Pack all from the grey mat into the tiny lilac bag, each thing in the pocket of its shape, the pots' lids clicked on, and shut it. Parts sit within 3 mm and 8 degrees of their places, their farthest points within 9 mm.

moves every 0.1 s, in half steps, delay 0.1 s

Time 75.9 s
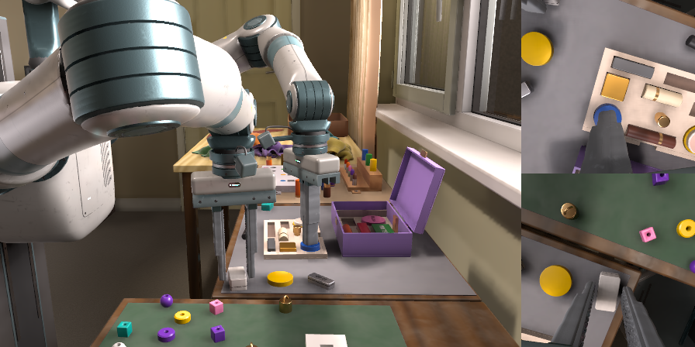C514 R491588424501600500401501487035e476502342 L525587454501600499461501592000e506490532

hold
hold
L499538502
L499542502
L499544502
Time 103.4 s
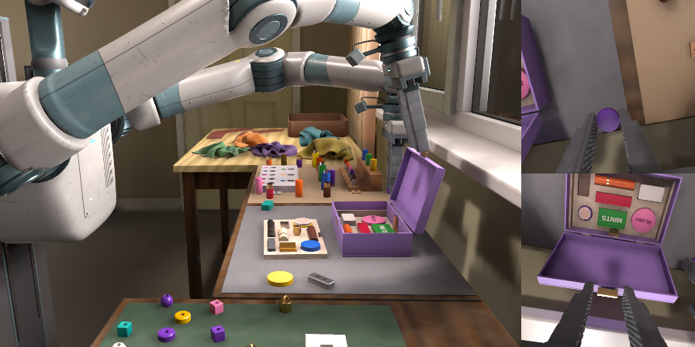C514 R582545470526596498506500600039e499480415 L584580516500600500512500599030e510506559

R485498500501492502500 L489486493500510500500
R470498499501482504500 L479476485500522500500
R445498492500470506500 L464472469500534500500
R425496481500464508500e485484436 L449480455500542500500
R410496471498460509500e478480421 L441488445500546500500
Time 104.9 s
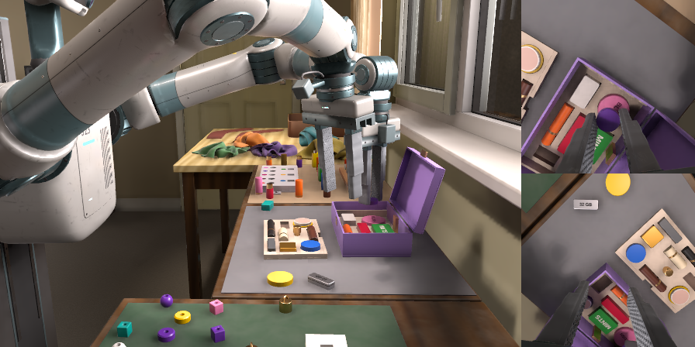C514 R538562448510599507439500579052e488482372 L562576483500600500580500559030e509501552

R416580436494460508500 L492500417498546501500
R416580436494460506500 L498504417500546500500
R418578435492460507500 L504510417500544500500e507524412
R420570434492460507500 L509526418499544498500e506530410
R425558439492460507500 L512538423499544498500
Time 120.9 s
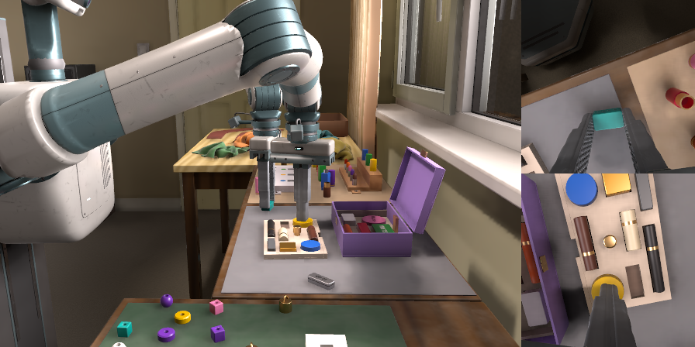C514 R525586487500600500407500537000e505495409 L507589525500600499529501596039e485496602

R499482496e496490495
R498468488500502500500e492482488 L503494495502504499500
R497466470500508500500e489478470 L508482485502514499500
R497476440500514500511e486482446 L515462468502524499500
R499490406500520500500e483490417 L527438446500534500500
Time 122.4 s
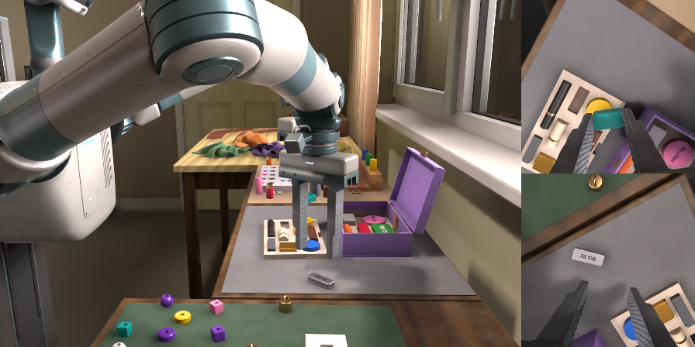C514 R526583432500600500425500567053e487492362 L529574488499600501583500556039e502492569

R498522438498516501500 L551498412499544498500e530522407
R499512469 L551500413498544499500e529528408
R498504488 L551500413498544499500e524530407
L551500413499544498500e520532402
L550498416499544498500e516530401
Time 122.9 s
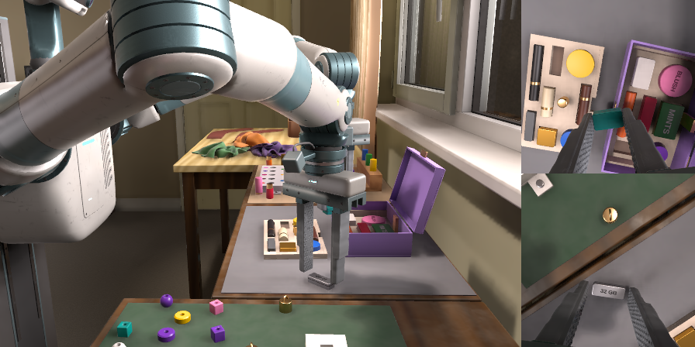C514 R526587421500600500431500573053e482495353 L540574469499600500597501526039e508496549

L547498419499544498500
L540504432499540498500
L528518454499532498500
L515532474499522498500
L505544490
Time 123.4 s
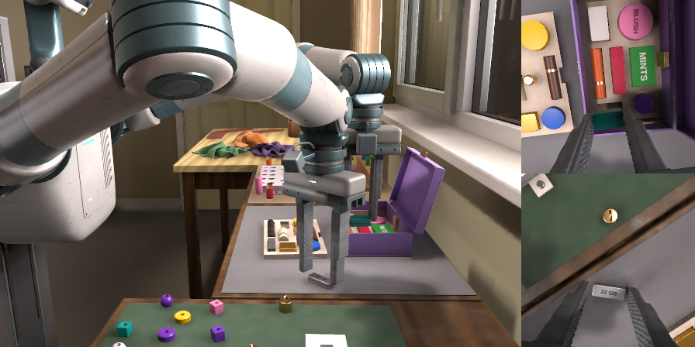C514 R526587421500600500431500573053e482494353 L549576454499600501600501497039e511502530

L501548498
L498540501
L499526502
L499512502
hold
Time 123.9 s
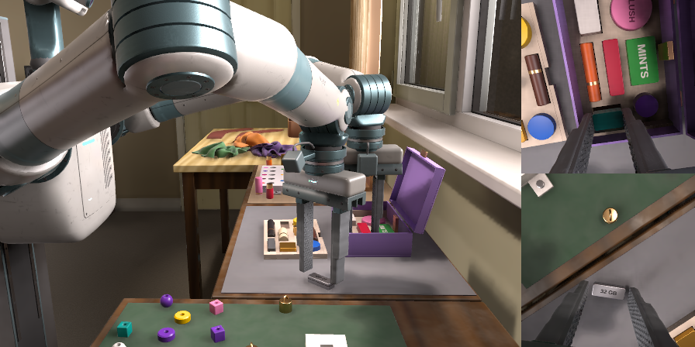C514 R526587421500600500431500573053e482494353 L550585453500600501600500494039e512508529

hold
hold
hold
L497498503
R499498504 L497498505
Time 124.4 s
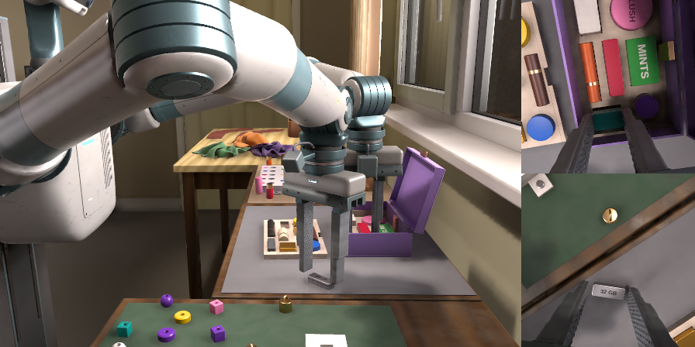C514 R526587421500600500431500573053e482494353 L550585453500600500600500494039e512508529

L498498507e499496502
hold
hold
hold
hold
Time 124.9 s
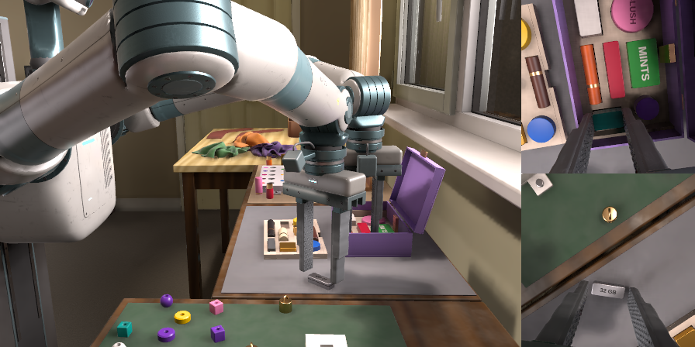C514 R526587421500600500431500573053e482494353 L550585454500600500600500494039e512507529

hold
hold
hold
hold
hold
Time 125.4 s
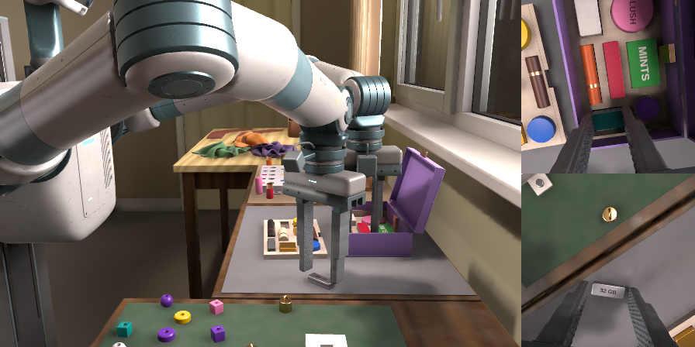C514 R526587421500600500431500573053e482494353 L550585454500600500600500494039e512507529

hold
hold
hold
hold
hold
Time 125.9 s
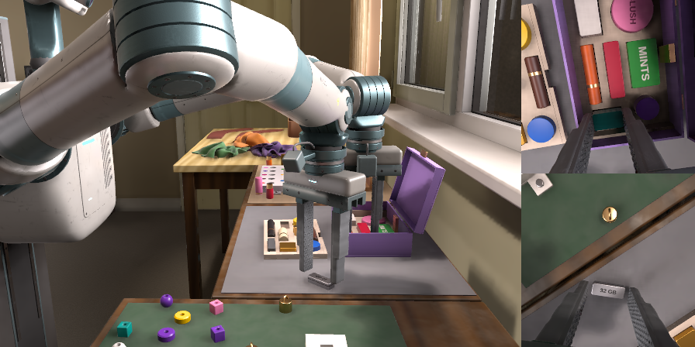C514 R526587421500600500431500573053e482494353 L550585454500600500600500494039e512507529

R499500502500502500500
R499504502499504498500
R499506502499506498500 L497502503
R498508501 L497508503
R498506501500502500500 L499512502
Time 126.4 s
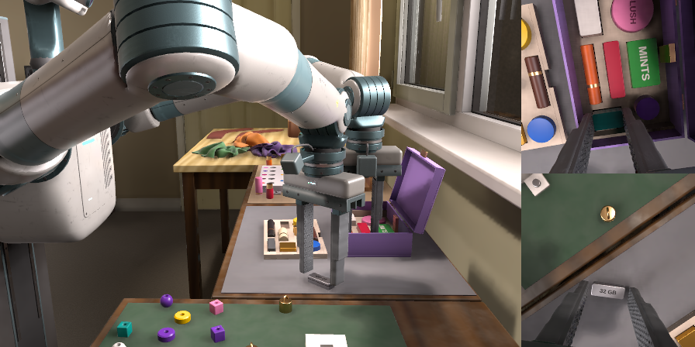C514 R526588421500600500433500574053e482494353 L550585454500600500600500494039e512507529

R498506501 L498512501
R499504502 L498510501
hold
hold
hold
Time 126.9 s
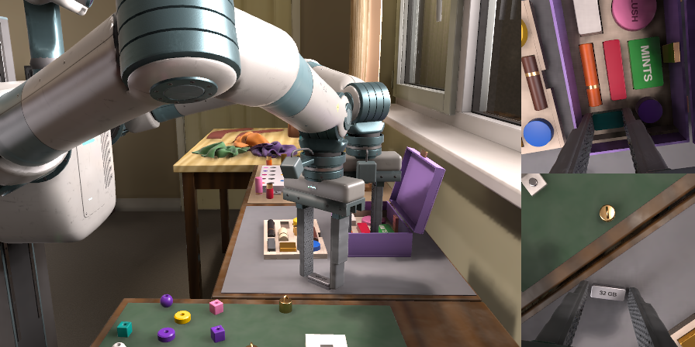C514 R526589421500600500433500575053e483495353 L550588454500600501600500494039e512509529

hold
R498498501500500500485 L499498502498500501510
L499498502498500501504
hold
hold
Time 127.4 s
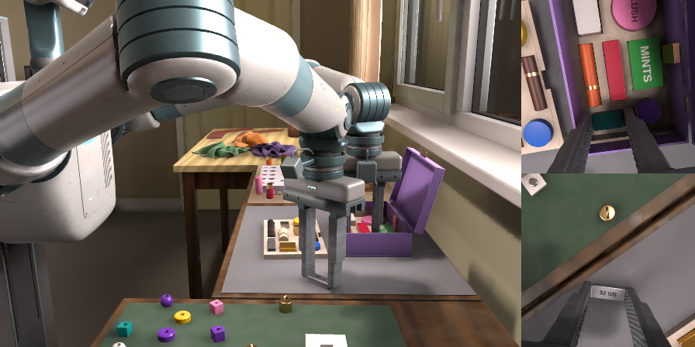C514 R526589421500600500433500574045e483495353 L550588454500600500600500494043e512509530

hold
R497490509500506500500 L498490501
R495478525500514500500 L499476502
R490460551500522500500 L501454516
R484444580500528500500 L505432538
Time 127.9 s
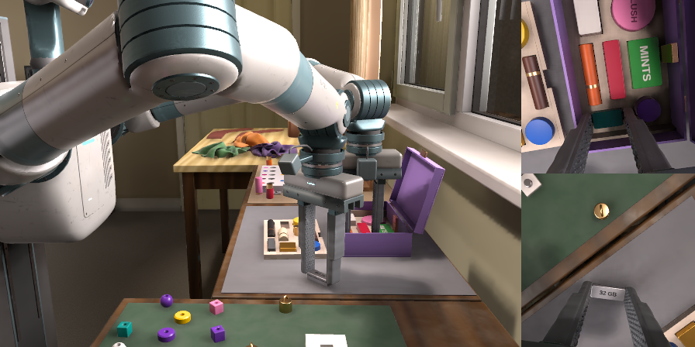C514 R526588423500600500437500578045e483495354 L550586454500600500600500494043e512509530

R481448604500532500500e530454579 L513426569e490460551
R479464617500534500500 L516434595
R480482619500534500500 L520454613
R480492619500536500500 L522476621
R480496619500536500500e538478605 L523490623e490500593
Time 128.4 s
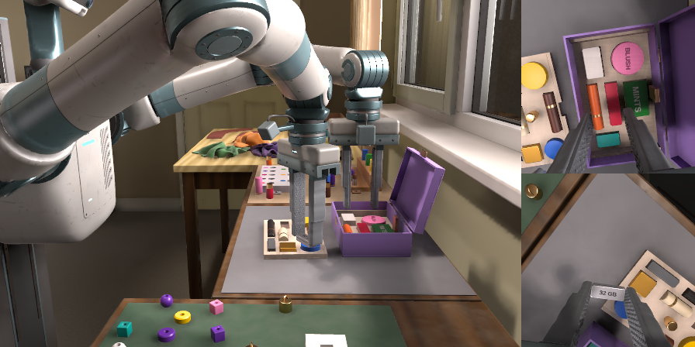C514 R522580448500600500460500592045e491485374 L554573473500600499600500494043e510501547

R478500620500534500500e535478609 L523496623e487502589
R478498620502534499500e529480610 L523498623e484502586
R478498620502534499500e525486611 L523498623
R479500617502534499500e520490609 L522500621
R479502611502534499500e515494606 L521498617502500499500
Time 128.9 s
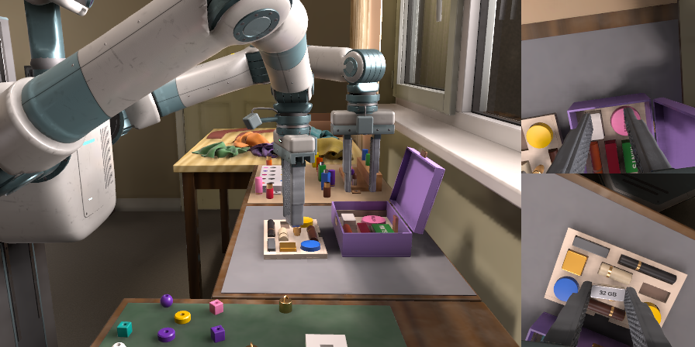C514 R518580474500600499485500599045e497480398 L559573499500600499600500494043e506501567

R484512591502530499500 L518498601
R488524562502526499500 L513498578
R493532533502518499500 L508498546
R495530512 L502498520
R497518503
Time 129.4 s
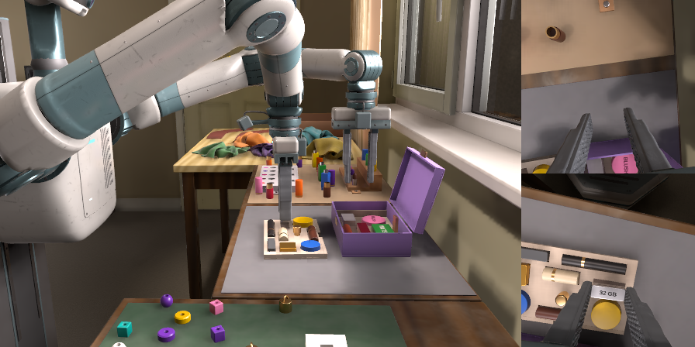C514 R516584487500600500502500600045e498480411 L562573515500600500600500494043e503503576

R498508499
hold
hold
hold
L499498498
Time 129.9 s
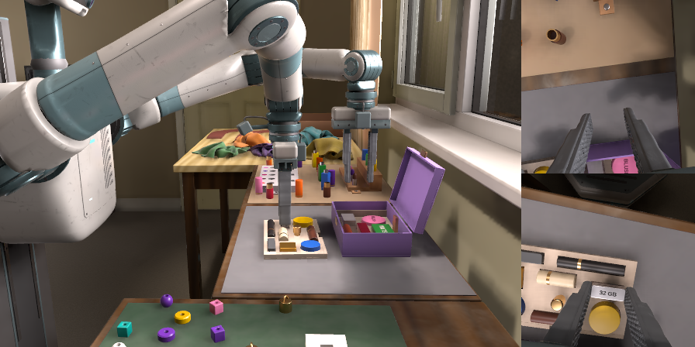C514 R516586487500600500502500600045e499482412 L562573515500600500600500494043e503503577

hold
R499498496
R498498494
hold
hold
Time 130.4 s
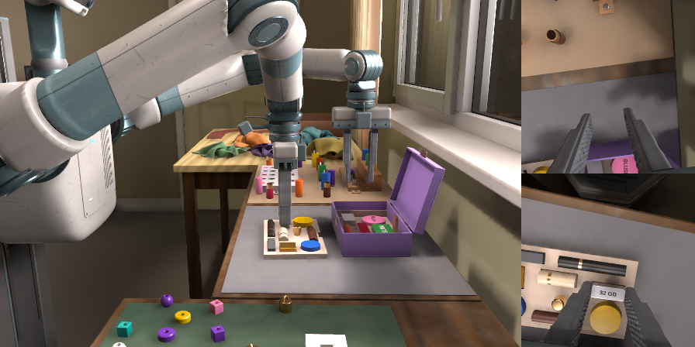C514 R516586487500600500502500600045e499482412 L562573515500600500600500494043e503503577

hold
hold
hold
R498500501500502500500
hold
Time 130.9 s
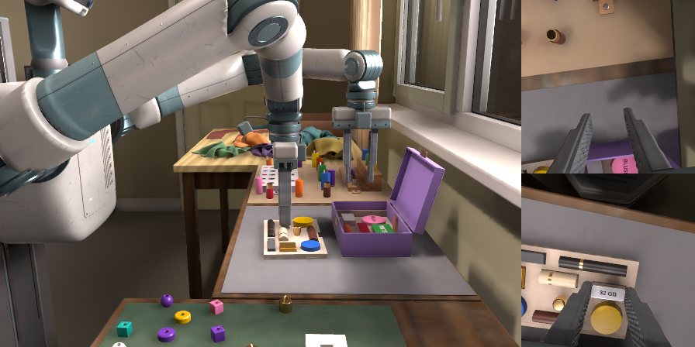C514 R516586487500600500503500600045e499482411 L562573515500600500600500494043e503503577

hold
R500502500
R499506498
R498512499
R498512499
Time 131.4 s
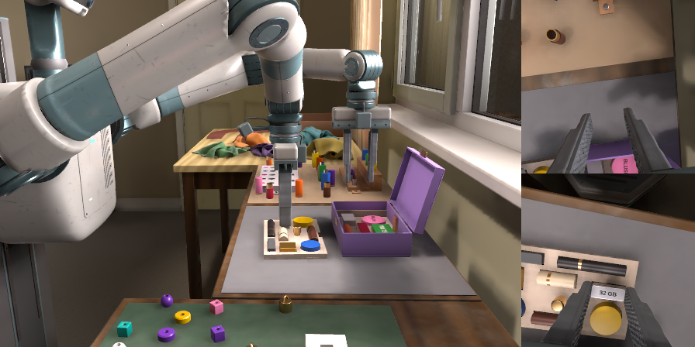C514 R516587487500600500503500600045e499482412 L562573515500600500600500494043e503503577

hold
hold
hold
hold
hold
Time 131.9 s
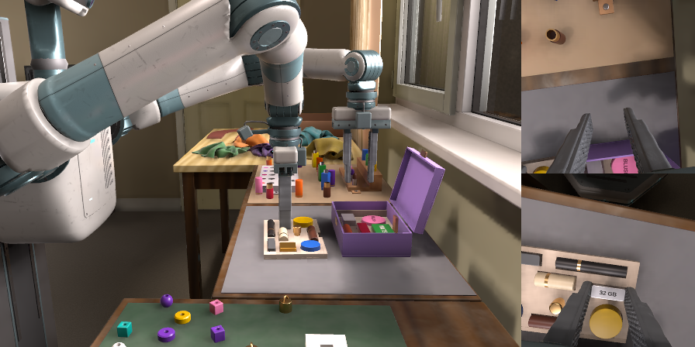C514 R516588487500600500503500600045e500483412 L562573515500600500600500494043e503503577

hold
hold
hold
hold
hold
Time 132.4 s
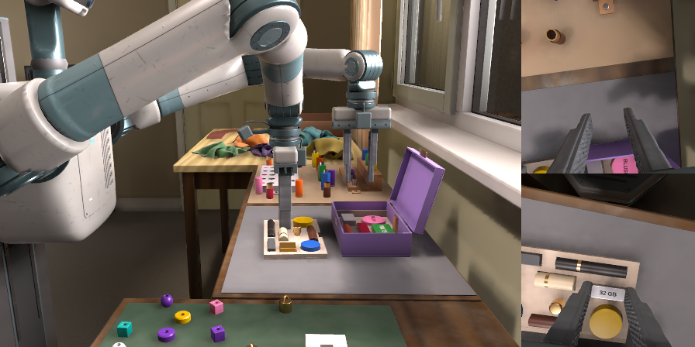C514 R516588487500600500503500600045e500483412 L562573515500600500600500494043e503503577

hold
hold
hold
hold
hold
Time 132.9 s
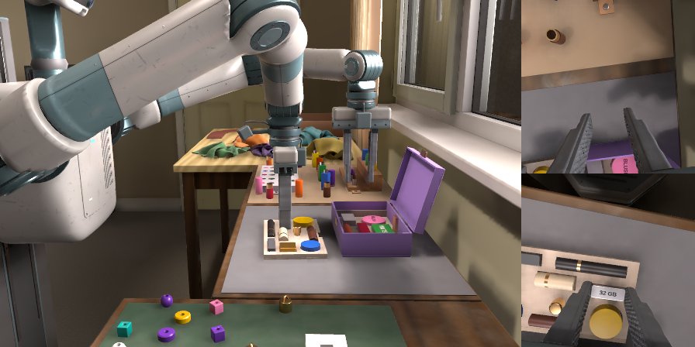C514 R516588487500600500503500600045e500483412 L562573515500600500600500494043e503503577

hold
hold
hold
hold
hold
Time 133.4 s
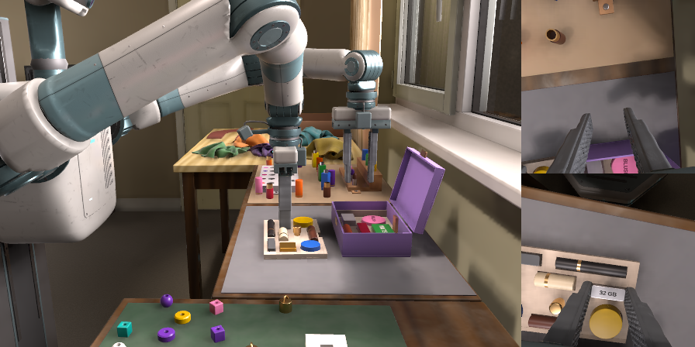C514 R516588487500600500503500600045e500483412 L562573515500600500600500494043e503503577

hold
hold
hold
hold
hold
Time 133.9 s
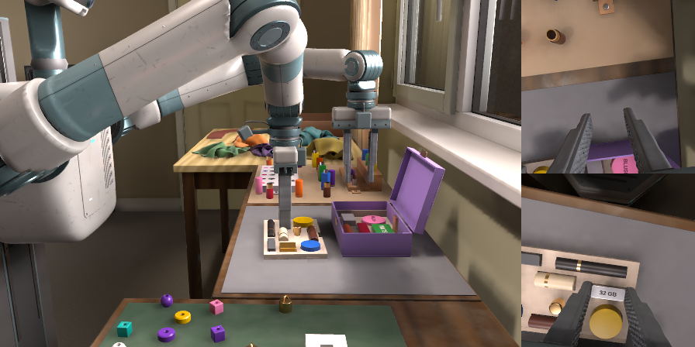C514 R516588487500600500503500600045e500483412 L562573515500600500600500494043e503503577

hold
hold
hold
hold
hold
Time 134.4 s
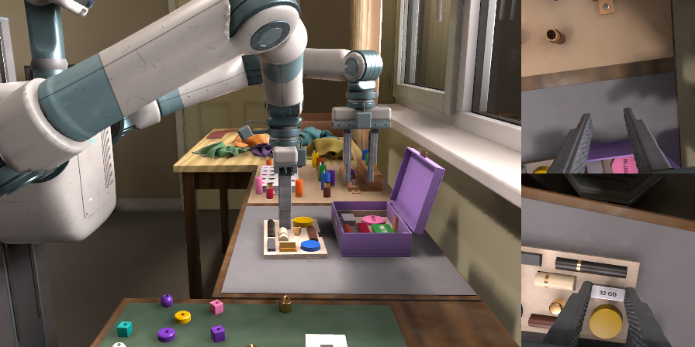C514 R516588487500600500503500600045e500483412 L562573515500600500600500494043e503503577

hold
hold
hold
R498498499500500500510
R498498499500500500506
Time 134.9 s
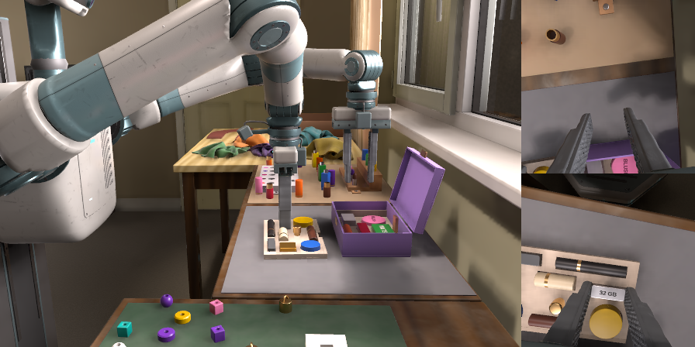C514 R516588487500600500503500600045e500483412 L562573515500600500600500494043e503503577

hold
hold
R499492498
R499478498
R502464493499498498500
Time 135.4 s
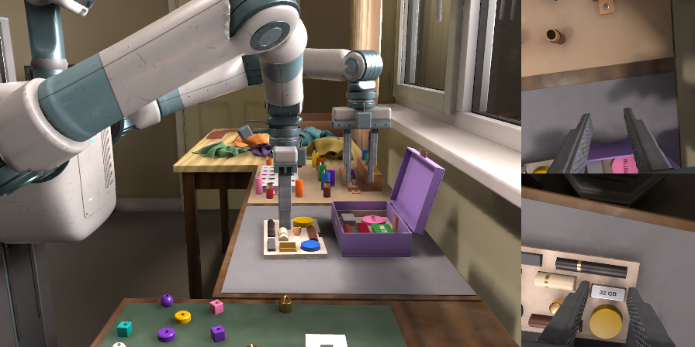C514 R516588487500600500503500600051e500483412 L562573515500600500600500494043e503503577

R506462477499488498500e491486476
R513468454500476500472e492494454
R524482426500466500500
R527492417500464500500
R520500429500470500500
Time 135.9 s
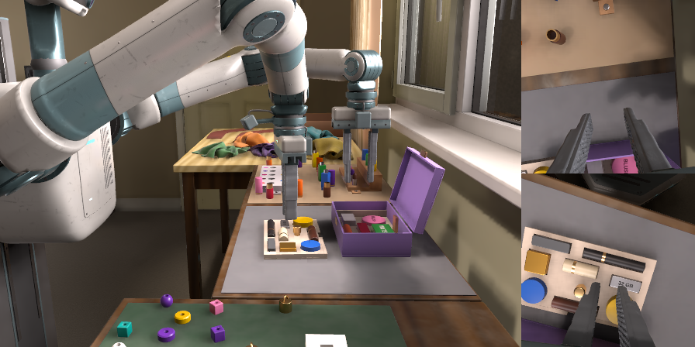C514 R519582479500600500489500599023e498480405 L562573515500600500600500494043e503503577

R512504457500478500500
hold
hold
R499498498
hold
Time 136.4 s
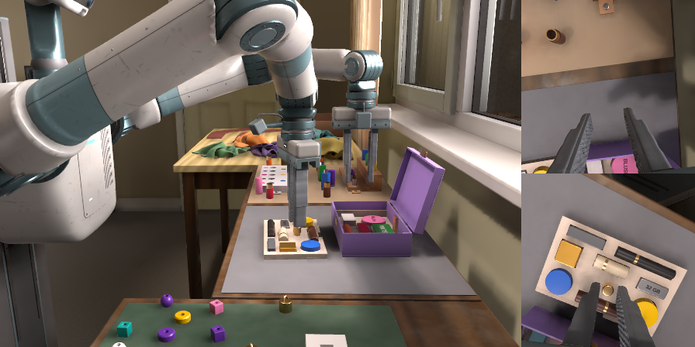C514 R521582471500600500477500597023e498483395 L562573515500600500600500494043e503503577

hold
R498510499
R498520499
R498526499
R498522501
R498514501
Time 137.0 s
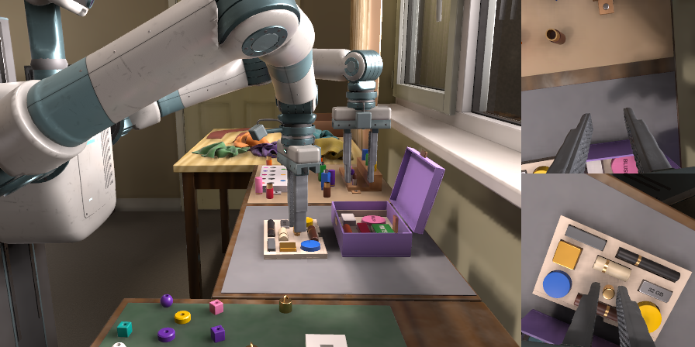C514 R521586471500600500477500597023e499485396 L562573515500600500600500494043e503503577

hold
hold
hold
R499498498500500500477
hold
hold
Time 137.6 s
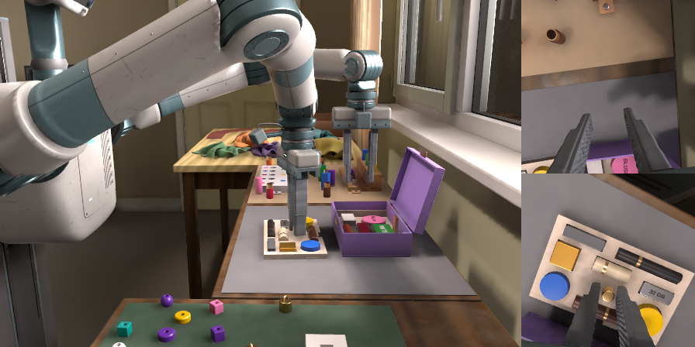C514 R521587471500600500477500597016e499486396 L562573515500600500600500494043e503503577

hold
R498490499
R498474499
R500448500e489478499
R506424500e482466497
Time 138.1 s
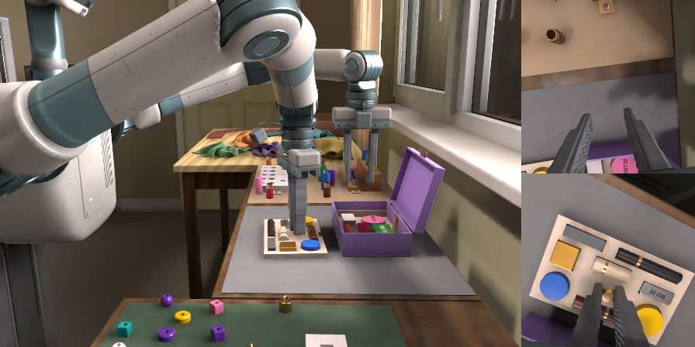C514 R521585471500600500477500597015e498484395 L562573515500600500600500494043e503503577

R530416501e485472500
R563426502500502500500e497490509
R596450500e513516521
R617474500500504500500e524534532
R626492502e532546543
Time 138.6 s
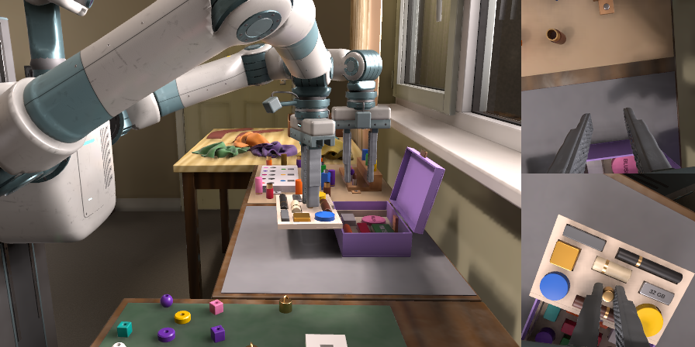C514 R530572471500600500478500597015e497481397 L562573515500600500600500494043e503503577

R630504500e535552552
R615512501499502498500e533554553
R592518499e527550546
R558516499e518536532
R529510500501502496500
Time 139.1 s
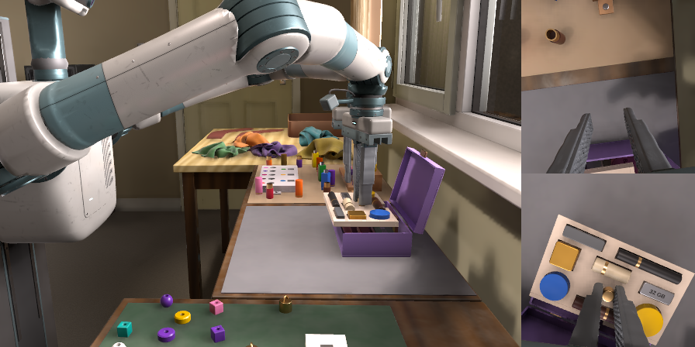C514 R557573471499600500480500598015e504492407 L562573515500600500600500494043e503503577

hold
hold
R498496499500500500500
hold
hold
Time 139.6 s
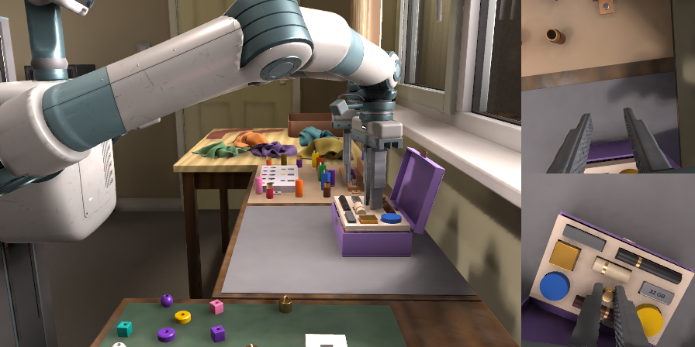C514 R560574471500600500480500598015e504493408 L562573515500600500600500494043e503503577

R498496501
R501496502501502498500
R501496502503502495500
R501496502505502490500
R495496497505500490500
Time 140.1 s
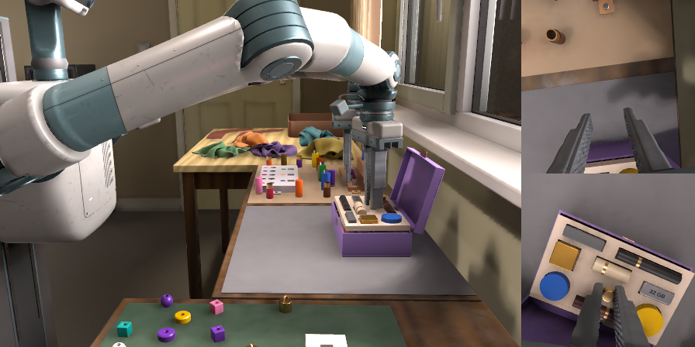C514 R560574472501600500481500598015e504493408 L562573515500600500600500494043e503503577

R492496494
R489500493502500499500
R493504496499500504500
R497508497498500507500 L498498501
R498510499496500507500
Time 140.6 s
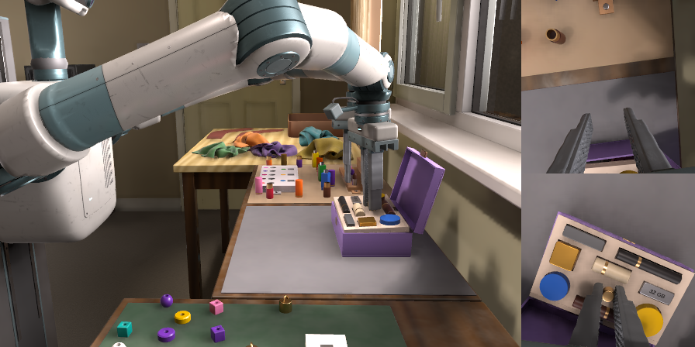C514 R559575471505600503481498598015e503492404 L562573515500600500600500494043e503503577

R498510501
R500510500497500503500
R501510502497500503500
R500510500
R498510501
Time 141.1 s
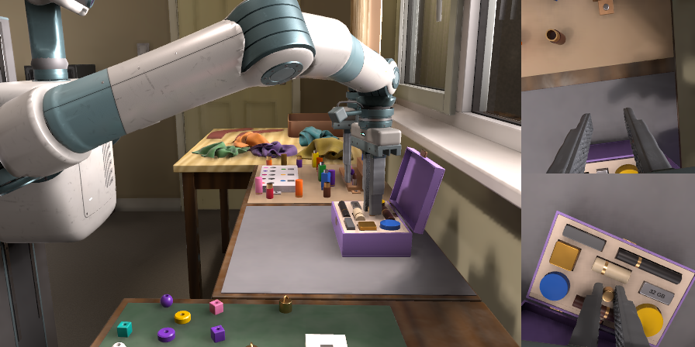C514 R560578471501600500481500598015e505494407 L562573515500600500600500494043e503503577

R499508498
R498504499
hold
hold
R498496499500500500510
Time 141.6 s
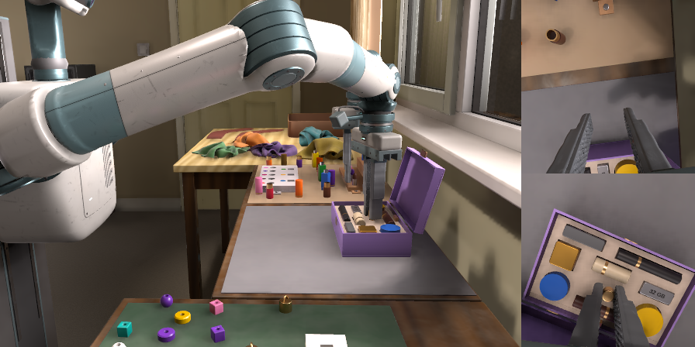C514 R560580472500600500481500598015e505496408 L562573515500600500600500494043e503503577

R498496499500500500504
R498484499
R499470498501502498500
R508444498501506496500e492476507
R516422497502508491505e485462507
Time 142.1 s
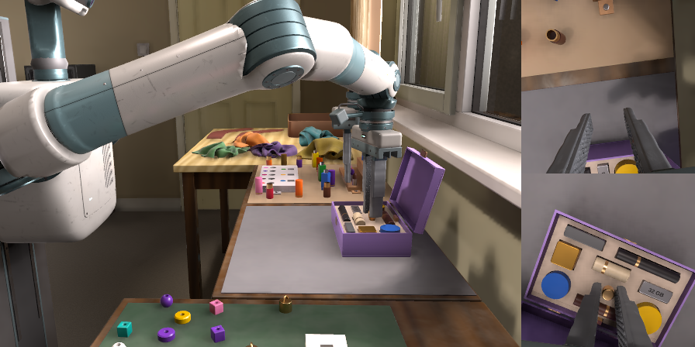C514 R560577472501600500481500598019e505494407 L562573515500600500600500494043e503503577

R529408498503512489500e483456513
R535406498502512487505e486464515
R543406495502514487500e487470521
R543406497502514485505e489472524
R543406497502514485500e488470529
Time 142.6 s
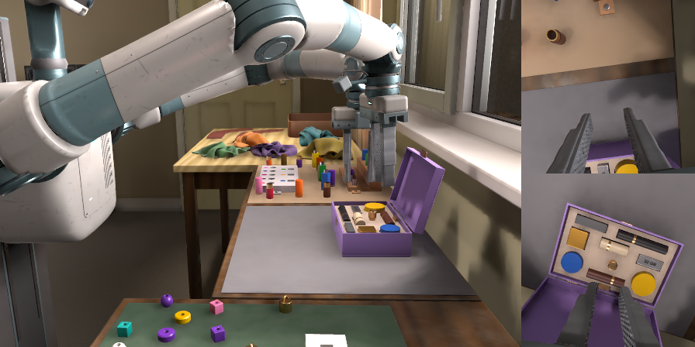C514 R566560471508600501489500599029e501486409 L562573515500600500600500494043e503503577

R543406497500512485504
R543420495500512485500
R543438495500514485500
R541472496500514485500
R536502495500514485500
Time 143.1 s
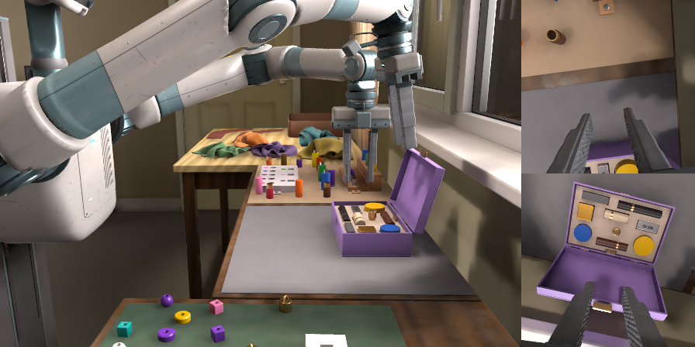C514 R576542471518598500499500600038e499480415 L562573515500600500600500494043e503503577

R526520496501510489500
R516522497500508492500
R506514498
hold
hold
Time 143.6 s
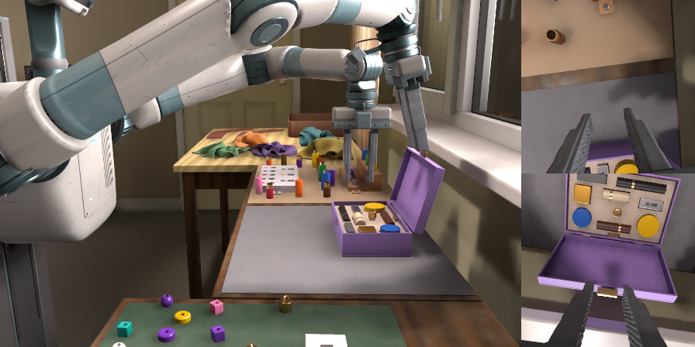C514 R582545470525597498507500600038e499481416 L562573515500600500600500494043e503503577

hold
R499504498
R499510498
R499516498
R497516497
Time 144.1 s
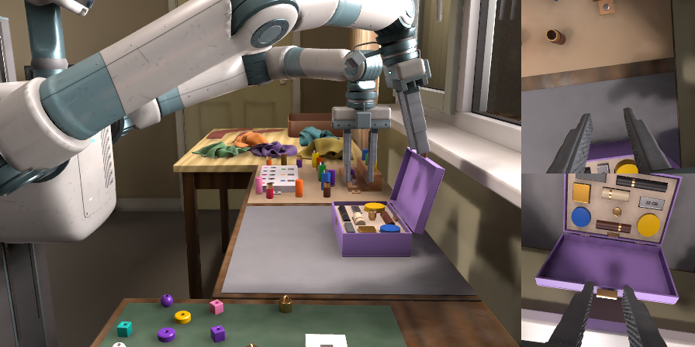C514 R582546470525597498507500600038e500482416 L562573515500600500600500494043e503503577

R497510497
R498504499
hold
R498500499502500499486
hold
